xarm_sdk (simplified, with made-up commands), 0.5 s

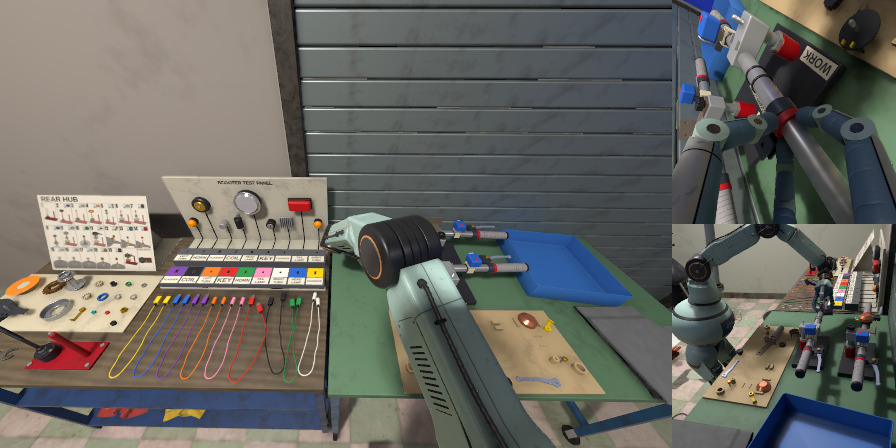R 556 -12 127, -1 -84 -54, -1 54 -84, 22, tips 0 -14 144, 19 10 146, -18 12 146. Base. Camera 57 210 739, 77 -2 -64, -3 -100 0
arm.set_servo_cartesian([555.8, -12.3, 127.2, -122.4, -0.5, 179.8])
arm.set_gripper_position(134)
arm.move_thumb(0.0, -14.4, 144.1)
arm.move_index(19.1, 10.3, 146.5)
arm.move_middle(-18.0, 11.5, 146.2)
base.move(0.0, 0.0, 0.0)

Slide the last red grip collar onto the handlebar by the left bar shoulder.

arm.set_servo_cartesian([555.3, -26.7, 125.4, -122.0, -0.6, 179.6])
arm.set_gripper_position(47)
arm.move_thumb(0.0, -14.7, 144.4)
arm.move_index(11.0, 5.8, 143.5)
arm.move_middle(-10.0, 6.1, 143.3)
